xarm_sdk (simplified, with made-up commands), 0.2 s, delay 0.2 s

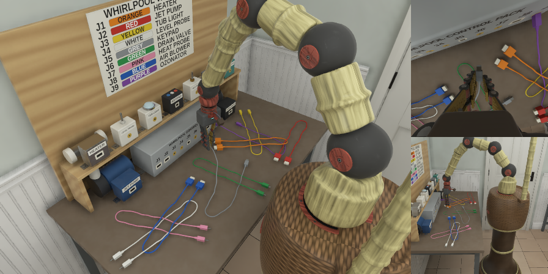R 529 -328 931, -1 0 -100, -50 -87 0, 15. Base. Camera 147 568 1777, 31 -70 -64, -92 -40 -1
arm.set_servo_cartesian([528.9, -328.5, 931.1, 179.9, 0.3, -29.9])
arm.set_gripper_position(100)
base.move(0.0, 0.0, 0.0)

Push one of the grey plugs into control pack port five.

arm.set_servo_cartesian([582.7, -329.4, 910.1, 180.0, 0.1, -15.1])
arm.set_gripper_position(0)
